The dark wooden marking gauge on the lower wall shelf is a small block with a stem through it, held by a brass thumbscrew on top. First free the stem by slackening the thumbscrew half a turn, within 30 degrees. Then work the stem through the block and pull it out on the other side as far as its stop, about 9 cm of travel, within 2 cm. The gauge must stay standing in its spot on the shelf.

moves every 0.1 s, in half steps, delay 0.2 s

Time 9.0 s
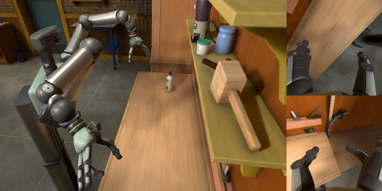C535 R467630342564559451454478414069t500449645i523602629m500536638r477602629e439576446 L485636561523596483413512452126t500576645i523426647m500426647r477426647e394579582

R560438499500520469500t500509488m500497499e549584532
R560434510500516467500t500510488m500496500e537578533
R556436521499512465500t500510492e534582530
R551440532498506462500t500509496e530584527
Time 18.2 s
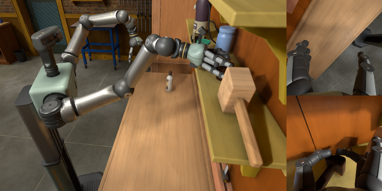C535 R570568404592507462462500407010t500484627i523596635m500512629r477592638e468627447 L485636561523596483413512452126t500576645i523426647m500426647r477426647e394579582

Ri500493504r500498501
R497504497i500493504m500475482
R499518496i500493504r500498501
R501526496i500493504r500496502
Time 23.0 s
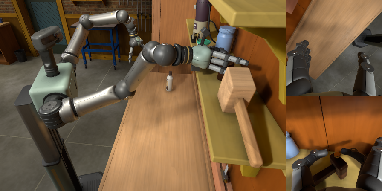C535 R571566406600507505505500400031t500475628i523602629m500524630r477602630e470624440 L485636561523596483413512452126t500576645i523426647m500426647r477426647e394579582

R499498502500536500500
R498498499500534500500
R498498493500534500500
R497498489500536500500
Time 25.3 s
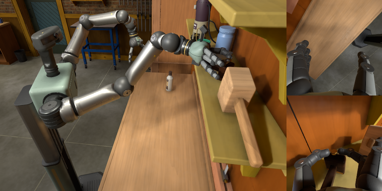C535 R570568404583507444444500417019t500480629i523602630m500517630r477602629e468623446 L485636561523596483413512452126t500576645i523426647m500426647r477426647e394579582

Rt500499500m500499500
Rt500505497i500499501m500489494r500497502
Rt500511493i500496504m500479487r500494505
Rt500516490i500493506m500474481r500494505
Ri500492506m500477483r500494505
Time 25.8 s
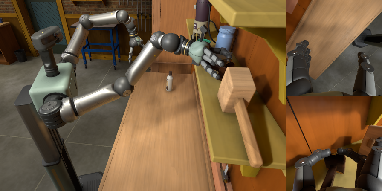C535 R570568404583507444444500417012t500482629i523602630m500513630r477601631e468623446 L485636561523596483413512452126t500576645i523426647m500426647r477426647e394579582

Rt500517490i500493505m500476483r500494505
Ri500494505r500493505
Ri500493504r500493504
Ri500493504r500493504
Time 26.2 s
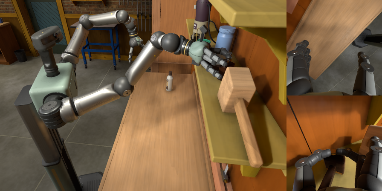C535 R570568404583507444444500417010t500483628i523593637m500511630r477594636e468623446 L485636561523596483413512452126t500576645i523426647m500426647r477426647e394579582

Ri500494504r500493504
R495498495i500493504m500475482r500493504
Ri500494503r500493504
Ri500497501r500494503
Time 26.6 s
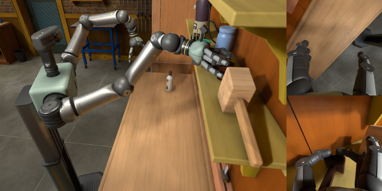C535 R570568404583507444444500417010t500484628i523586641m500512630r477586641e468623446 L485636561523596483413512452126t500576645i523426647m500426647r477426647e394579582

Ri500498501r500495502
Ri500497501
R497506497
R499516496
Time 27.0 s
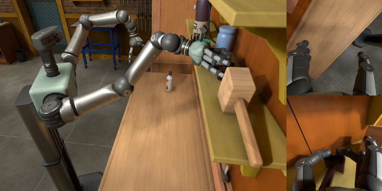C535 R570568404583507444444500417010t500484628i523581644m500512630r477578645e468623446 L485636561523596483413512452126t500576645i523426647m500426647r477426647e394579582

R501522496
R501520496
R502518494503494503500
R502516492501478502500
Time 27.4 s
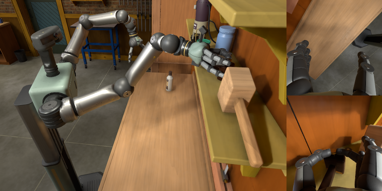C535 R570569404583505444444500417010t500484628i523578645m500511630r477577645e468625446 L484636561523596483413512452126t500576645i523426647m500426647r477426647e394579582

R502514492501468502500
R502514492501464502500
R502514494500464500500
R502514494500464500500
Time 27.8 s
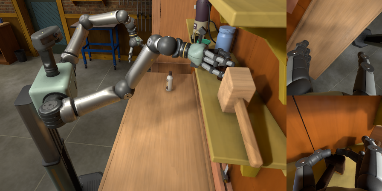C535 R570569404590506456456500410010t500484628i523578645m500511630r477577645e469627445 L484636561523596483413512452126t500576645i523426647m500426647r477426647e394579582

R502514494502464501500
R502514494502462501500
R502514494499464502500
R502512494499464502500
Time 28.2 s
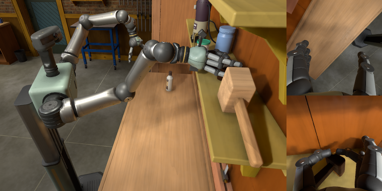C535 R570569404599506485485500401010t500484628i523578645m500511630r477577645e470630443 L484636561523596483413512452126t500576645i523426647m500426647r477426647e394579582

R502512494502462501500
R502512494502462501500
R502512494502464501500
R501510496502464501500
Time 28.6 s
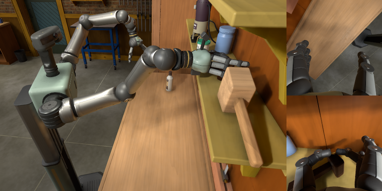C535 R571569404599507512512499401010t500484628i523578645m500511630r477577645e471627439 L484636561523596483413512452126t500576645i523426647m500426647r477426647e394579582

R501510496500462500500
R501510496500462500500
R501510498502472501500
R499510498502486501500
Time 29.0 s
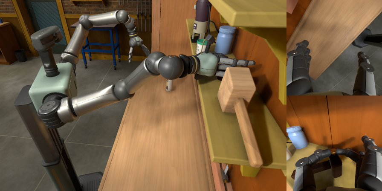C535 R571569405592507538538499407010t500484628i523578645m500512630r477577645e471620433 L484636561523596483413512452126t500576645i523426647m500426647r477426647e394579582

hold
hold
hold
R499506498t500508495m500486492
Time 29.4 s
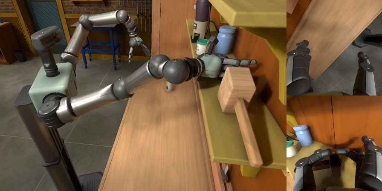C535 R571569405589507546546500411010t500484628i523578645m500512630r477577645e470615429 L485636561523596483413512452126t500576645i523426647m500426647r477426647e394579582

R499502498t500499500m500499500
Rm500500501
R499502498m500501500
Rt500500499
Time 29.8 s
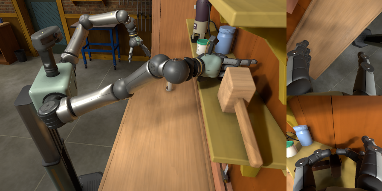C535 R571569404588507546546500411012t500482629i523578645m500512631r477577645e470615429 L484636561523596483413512452126t500576645i523426647m500426647r477426647e394579582

Rt500499499m500501499
Rt500495500i500502499m500505499r500502499
R496498499500502500500t500491500i500512494m500511499r500512494
R496486501500516500500t500489502i500514492m500511500r500517491
R495476505500530500500t500495500i500514492m500507500
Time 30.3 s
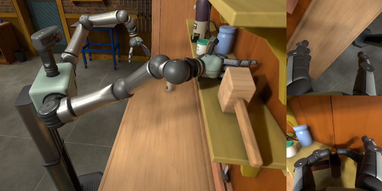C535 R571569404588507546546500411016t500480628i523578645m500514631r477577645e470615429 L485636561523596483413512452126t500576645i523426647m500426647r477426647e394579582

R493482511500536500500t500499500i500513491m500502500r500513491
R492492514500536500500i500511492r500510492
R495498511500536500500t500502500i500508493
R499498504500538500500i500505496r500505496
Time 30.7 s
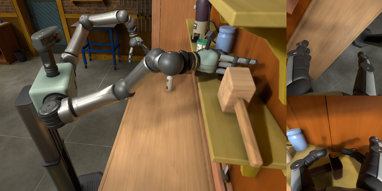C535 R571566405594507532532500405033t500473629i523592637m500524630r477593637e470619434 L485636561523596483413512452126t500576645i523426647m500426647r477426647e394579582

R500498500500538500500
R501498498500538500500
R499498498500536500500
R498498499500538500500
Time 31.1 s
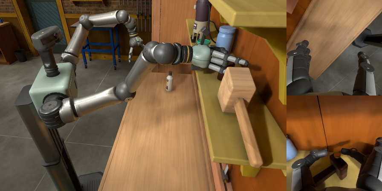C535 R571566407600507501501500400031t500475629i523603629m500524630r477602629e470626440 L485636561523596483413512452126t500576645i523426647m500426647r477426647e394579582

R498500499499538502500
R499498498499536502500
R498496493500536500500
R495498488500536500500
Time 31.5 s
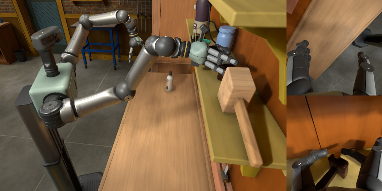C535 R571566406597507476476500403031t500475629i523603629m500524630r477603629e470627442 L485636561523596483413512452126t500576645i523426647m500426647r477426647e394579582

R494506490500532500500
R493514494500526500500
R495512497500520500500
R495508497500514500500
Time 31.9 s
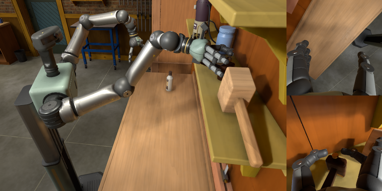C535 R571566404586507449449500414031t500475629i523603629m500524630r477602629e468622444 L485636561523596483413512452126t500576645i523426647m500426647r477426647e394579582

hold
R495500497500502500500
hold
hold
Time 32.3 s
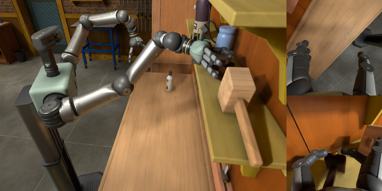C535 R570568404580507440440500420031t500475629i523603629m500524630r477602629e468621444 L485636561523596483413512452126t500576645i523426647m500426647r477426647e394579582

R495500495t500501500m500499500
Rt500504500m500495500
hold
Rt500504500m500495500
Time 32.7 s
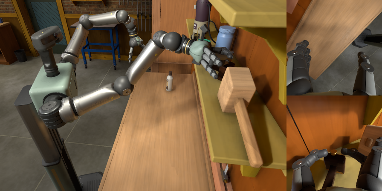C535 R570568403579507440439500420030t500475629i523603629m500523630r477602629e468621444 L485636561523596483413512452126t500576645i523426647m500426647r477426647e394579582

Rt500503500m500495500
R495500497t500503500m500495500
Rt500503500m500495500
Rt500504500m500495500
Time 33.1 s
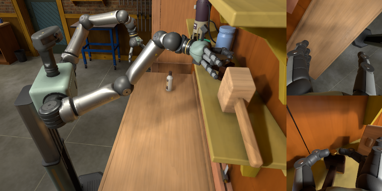C535 R570568403579507440440500420020t500479629i523603629m500517630r477602629e468621444 L485636561523596483413512452126t500576645i523426647m500426647r477426647e394579582

Rt500504500m500495500
Rt500499499m500499500
Rt500505496i500499501m500491494r500499501
Rt500511492i500496504m500481487r500496504
Rt500517490i500493506m500476482r500493506
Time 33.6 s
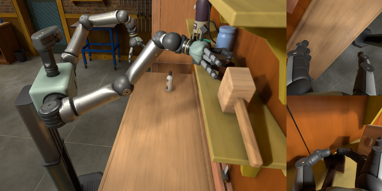C535 R570568403579507440440500420014t500481630i523603629m500513631r477602629e468621444 L485636561523596483413512452126t500576645i523426647m500426647r477426647e394579582

Ri500492506m500477484r500492506
Rt500516491i500493505m500476484r500493505
Ri500494505r500494505
R497500497i500493504r500493504
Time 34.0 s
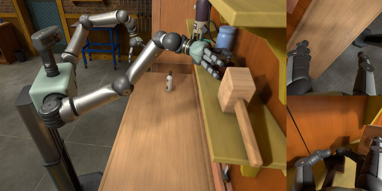C535 R570569403579507440440500420010t500483627i523597634m500511629r477597634e468621444 L485636561523596483413512452126t500576645i523426647m500426647r477426647e394579582

R499508498i500493504m500476482r500493504
R499518498i500493504r500493504
R499520498i500493504r500493504
R501518496501498502500i500493504r500493504
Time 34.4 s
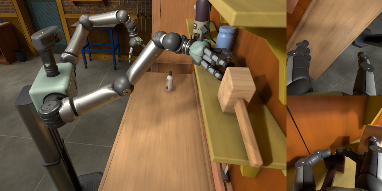C535 R570569403580506440440500420010t500483628i523588640m500511630r477588640e468622444 L485636561523596483413512452126t500576645i523426647m500426647r477426647e394579582

R503516495501486502500
R504514493501472502500
R502512492502464501500
R502512494500464500500
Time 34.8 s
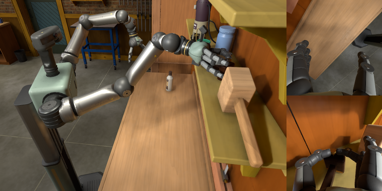C535 R570569404582506443443500418010t500483628i523581644m500511630r477581644e469624444 L484636561523596483413512452126t500576645i523426647m500426647r477426647e394579582

R502512494500464500500
R502512494499464502500
R502510494499464502500
R501510496502462501500
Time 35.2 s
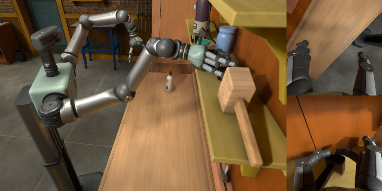C535 R570569404593506464464500407010t500483628i523580645m500511630r477580645e470630443 L484636561523596483413512452126t500576645i523426647m500426647r477426647e394579582

R501510496502464501500
R501510496500464500500
R501510496500462500500
R503510497500464500500
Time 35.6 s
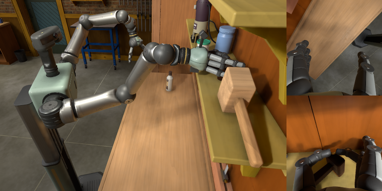C535 R571569404600507493493500400010t500483628i523580645m500511630r477580645e471630440 L484636561523596483413512452126t500576645i523426647m500426647r477426647e394579582

R502510499502464501500
R502510499502462501500
R502508499500462500500
R502508501500466500500
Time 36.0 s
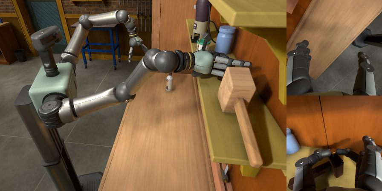C535 R571569404598507519519500402010t500483628i523580645m500511630r477580645e471625437 L484636561523596483413512452126t500576645i523426647m500426647r477426647e394579582

R502508501501478498500
hold
hold
hold
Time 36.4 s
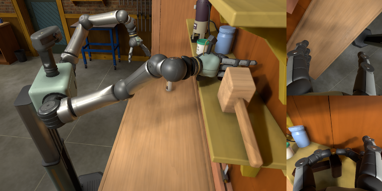C535 R571569404591507541541499409010t500483628i523580645m500511630r477580645e471618431 L484636561523596483413512452126t500576645i523426647m500426647r477426647e394579582

R499504498t500509496m500485491
R497500495t500501500m500498500
Rt500499500m500500501
Rm500501500
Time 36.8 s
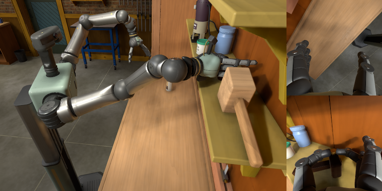C535 R571569404591507542542499409010t500483628i523580645m500511630r477580645e471618431 L485636561523596483413512452126t500576645i523426647m500426647r477426647e394579582

Rt500499499
Rm500501499
Rt500496499m500504499
R496498499t500491501i500511494m500511499r500511494
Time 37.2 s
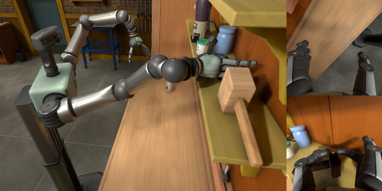C535 R571569404591507542542500409014t500481629i523580645m500513631r477580645e471618431 L485636561523596483413512452126t500576645i523426647m500426647r477426647e394579582

Rt500487501i500514492m500513500r500516490
Rt500488502i500514492m500513501r500517489
Rt500492500i500511492m500510501r500513490
Rt500497500i500510492r500509493
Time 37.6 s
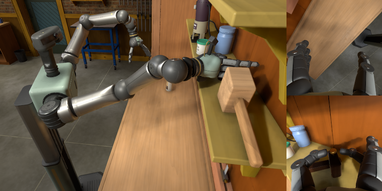C535 R571569404591507542542500409028t500475629i523587641m500521630r477587641e471618431 L485636561523596483413512452126t500576645i523426647m500426647r477426647e394579582

R496498501i500508493m500503500r500506495
R495498503
R495498503
hold
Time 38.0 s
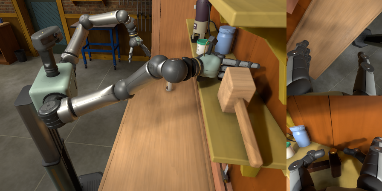C535 R571569404591507542542500409045t500468629i523599633m500530631r477601630e471618431 L485636561523596483413512452126t500576645i523426647m500426647r477426647e394579582

Ri500503497
hold
Rt500499502i500502498m500501502r500499501
Rt500491509i500496503m500510509r500493505
Rt500477516i500490507m500525515r500483511
Rt500464515i500483511m500537514r500476515
Rt500465508i500480510m500532507r500479512
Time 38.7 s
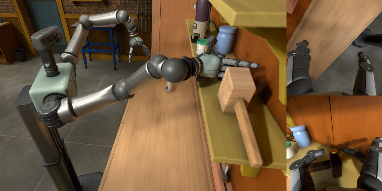C535 R571569404591507542542500409049t500466631i523599633m500533633r477601631e471618431 L485636561523596483413512452126t500576645i523426647m500426647r477426647e394579582

hold
Ri500493502m500508500
Rt500496499m500503500r500497501
hold
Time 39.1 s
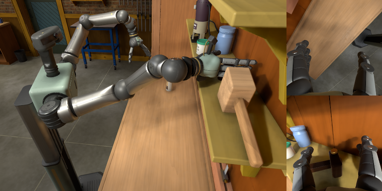C535 R571569405591507542542500409125t500428646i523575647m500571647r477577645e471618431 L485636561523596483413512452126t500576645i523426647m500426647r477426647e394579582

R488498497499498502500
R470498494499496504500
R458502493498494506500
R455510496497494505500
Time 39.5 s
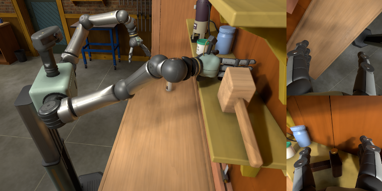C535 R571569405591507542542500409126t500425645i523574647m500574647r477574646e471618431 L485636561523596483413512452126t500576645i523426647m500426647r477426647e394579582

R458514501497494505500
R463518509499494504500
R466520512499494504500
R472520511
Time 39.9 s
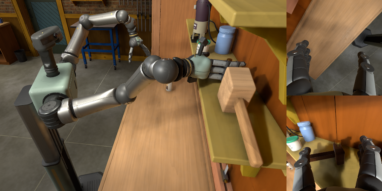C535 R562571404588512546546500411126t500424645i523574647m500574647r477574646e472623429 L485636561523596483413512452126t500576645i523426647m500426647r477426647e394579582

R479516509
R484512506
R489506503
R492500500
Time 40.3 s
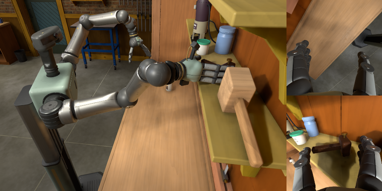C535 R556576407587513548548500412126t500424645i523574647m500574647r477574646e473629430 L485636561523596483413512452126t500576645i523426647m500426647r477426647e394579582

R496500499499498502500
hold
R496498499
R499500502
